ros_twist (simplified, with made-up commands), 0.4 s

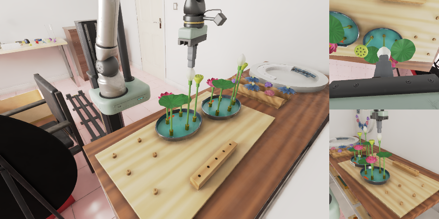R 505 142 337, 0 0 -100, 24 -97 0, 0. Camera 894 -286 532, -65 50 -56, 62 78 -3

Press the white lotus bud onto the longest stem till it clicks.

twist: {linear: {x: 0.001, y: 0.001, z: 0.036}, angular: {x: 0.00, y: 0.00, z: 0.00}}
gripper: {position: 0.000}
